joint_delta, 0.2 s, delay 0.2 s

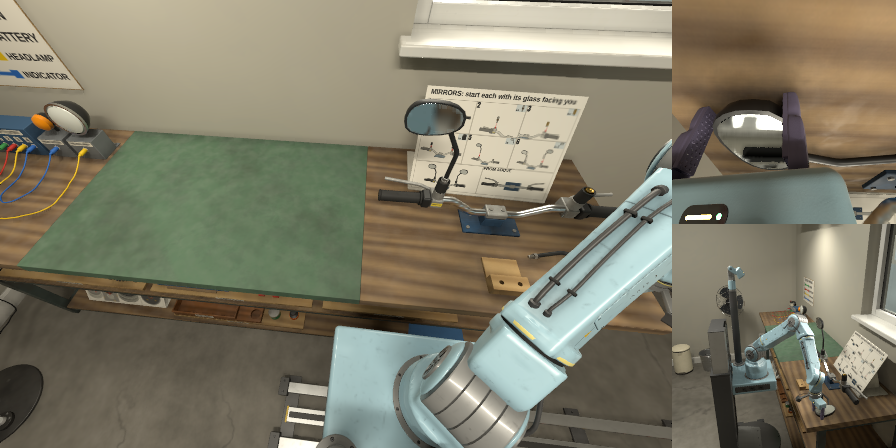R joints 40 47 -28 100 20 47 -113, 335 -457 15, 1 -1 -100, -27 96 -1, 65. Torso joints 489. Base. Camera 12 193 647, 58 7 -81, 12 -99 0

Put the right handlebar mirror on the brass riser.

R501499493507510498485507 B500500500
